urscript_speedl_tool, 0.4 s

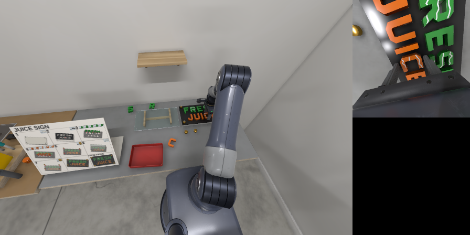R 239 707 577, 0 100 0, -13 0 99, 66. Base. Head -8 52. Camera 749, 0 79 61, 100 0 0

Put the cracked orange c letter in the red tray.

speedl(in_tool([0.000, 0.000, 0.009, 0.00, 0.00, 0.00]), a=5)
rq_move(103)
set_base([0.000, 0.000, 0.000])
set_head([0.00, 0.00])
